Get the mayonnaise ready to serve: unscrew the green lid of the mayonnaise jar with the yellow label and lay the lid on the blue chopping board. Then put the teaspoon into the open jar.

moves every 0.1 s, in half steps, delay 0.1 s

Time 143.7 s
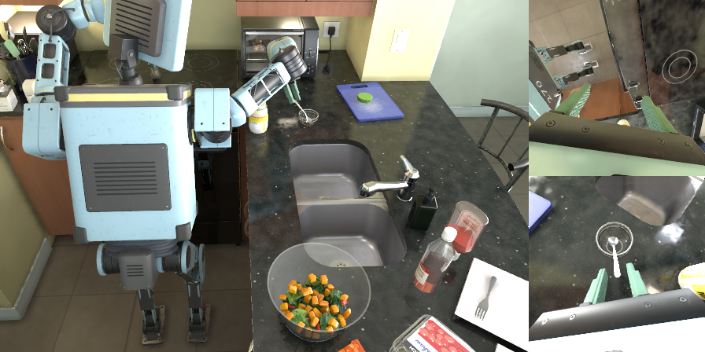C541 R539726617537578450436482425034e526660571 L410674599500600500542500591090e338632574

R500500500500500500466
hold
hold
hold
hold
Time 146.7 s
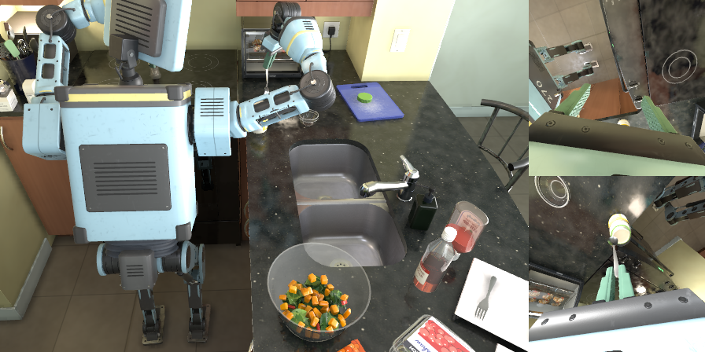C541 R506675593471594518444499417008e544656516 L410674599500600500542500591090e338632574

R485500489507500507500e501508477
R494500495
hold
hold
hold
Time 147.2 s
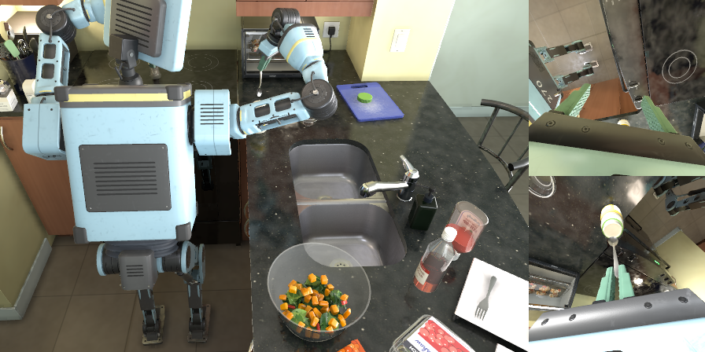C541 R502675589465591524444500417008e545659511 L409674599501600500542499591090e338632574

hold
hold
R503500500
hold
hold
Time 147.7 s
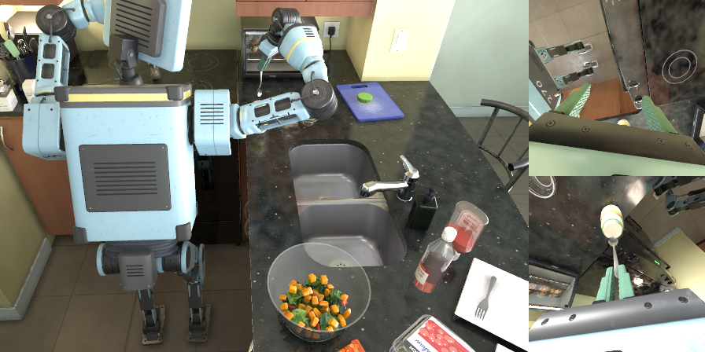C541 R502675589466591524444500417008e545659511 L409674599500600500542499591090e338632574

hold
R498508501
R494520502
R492540503
R493560505
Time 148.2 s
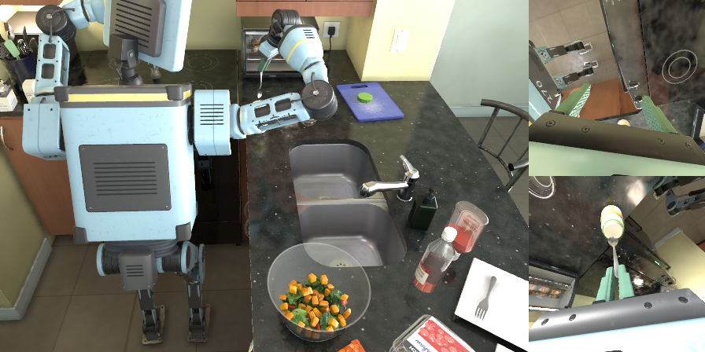C541 R502677590466591524444500417008e545660511 L409674599500600500542499591090e338632574

R493578507
R491588509
R491590509
R495584506
R495566503501500502500
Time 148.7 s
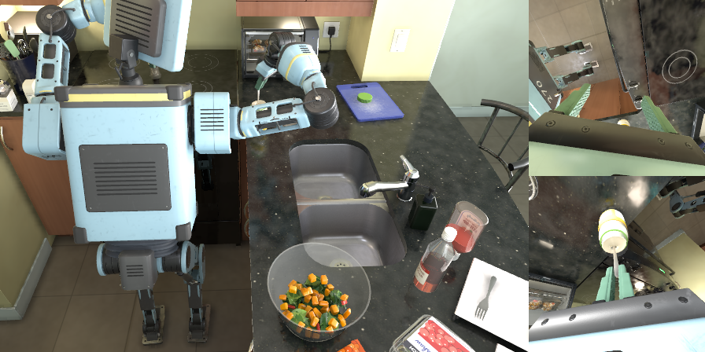C541 R500697592466591524444500417008e547665508 L409674599500600500542500591090e338632574

R498548501
R500534500e500506500
R500522500
R500510500
R500504500
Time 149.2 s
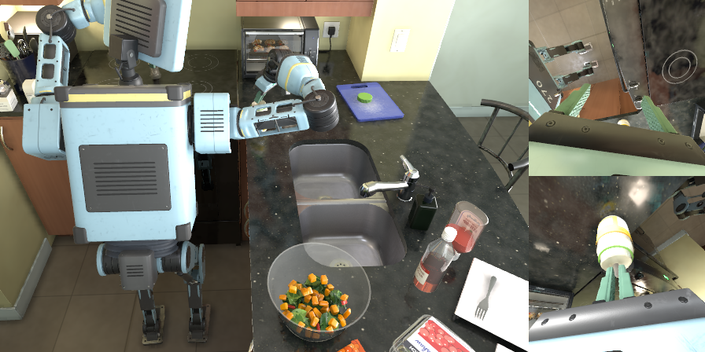C541 R499710592465590524444500417008e547665506 L409674599500600500542500591090e338632574

hold
hold
R500500500500500500510
hold
hold
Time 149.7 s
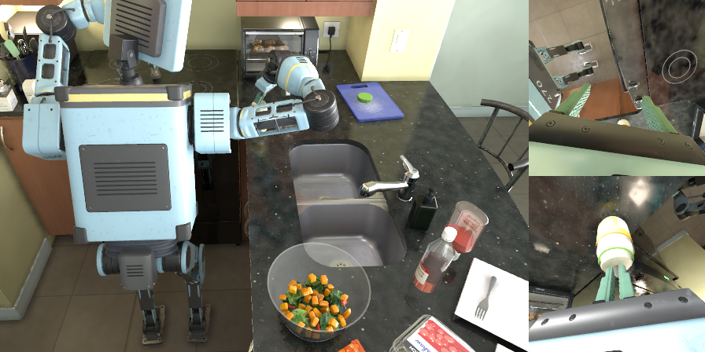C541 R499711592465590524444500417016e547665506 L409674599500600500542499591090e338632574

R500494500
R500486500
R500474500
R500458500
R503440498
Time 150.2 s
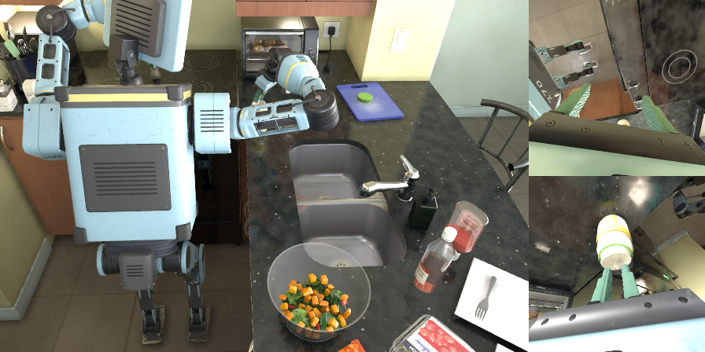C541 R499708592465590524444500417018e547665507 L409674599500600500542500591090e338632574

R507424495
R508416494e503506522
R508414494
R508424494
R507438495
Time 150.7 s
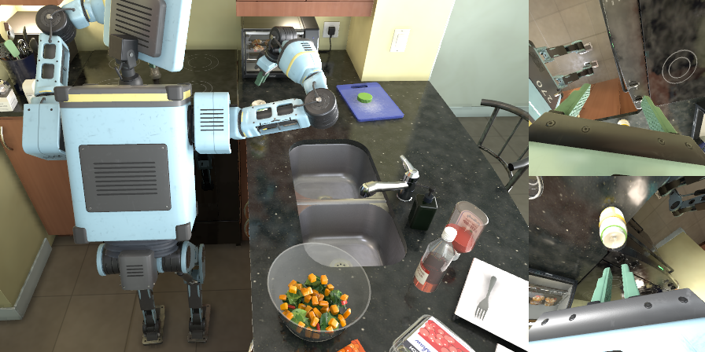C541 R501687591465590524444500417018e547666510 L409674599500600500542499591090e338632574

R502454496
R502470499
R502486499
hold
hold
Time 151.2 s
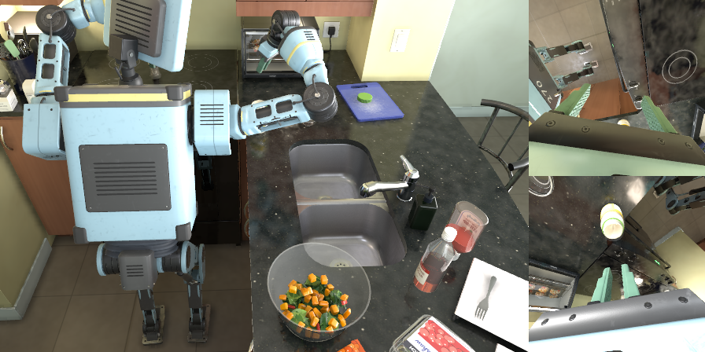C541 R502676590465590524444500417018e546662512 L409674599500600500542500591090e338632574

R500500500499498498500
hold
R500500500500500500500
hold
hold
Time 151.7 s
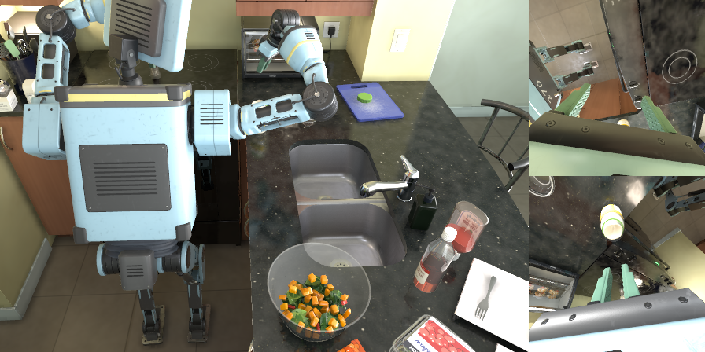C541 R502676590465591524444500417018e546661513 L409674599500600500542500591090e338632574

hold
R501500502500500500540
R501500502500500500540
R500500500500500500540
R500500500500500500540
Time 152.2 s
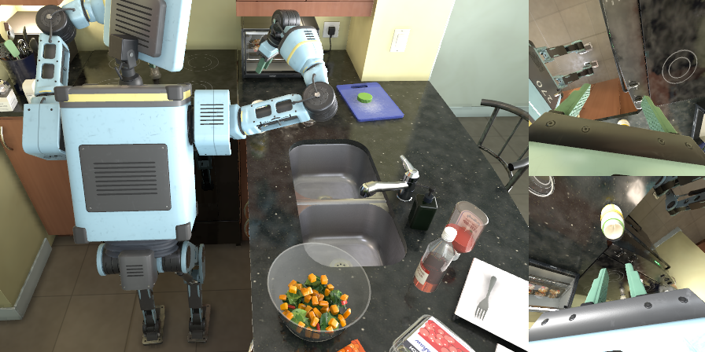C541 R502676590465591524444500417038e546662513 L409674599500600500542499591090e338632574

R500500500500500500532
hold
hold
hold
hold
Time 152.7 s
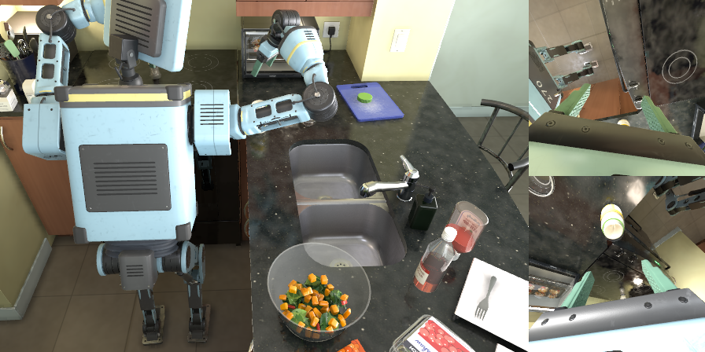C541 R502676590465591524444500417085e546662513 L409674599500600500542499591090e338632574

hold
hold
hold
hold
hold
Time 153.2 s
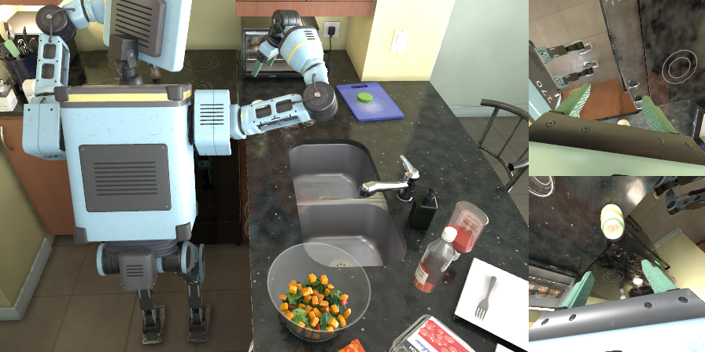C541 R502676590465591524444500417085e546662513 L409674599500600500542499591090e338632574

hold
hold
hold
hold
hold
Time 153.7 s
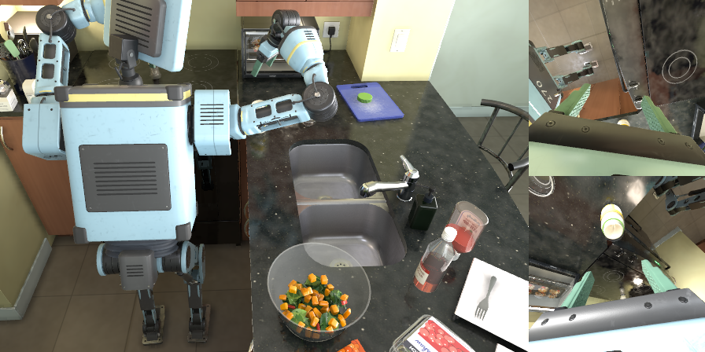C541 R502676590465591524444500417085e546662513 L409674599500600500542499591090e338632574

hold
hold
hold
hold
hold
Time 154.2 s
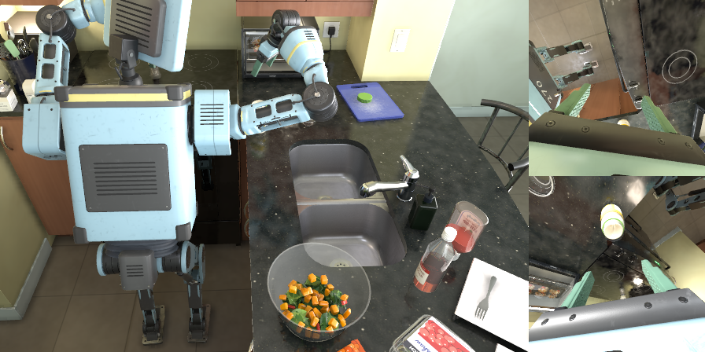C541 R502676590465591524444500417085e546662513 L409674599500600500542499591090e338632574

done
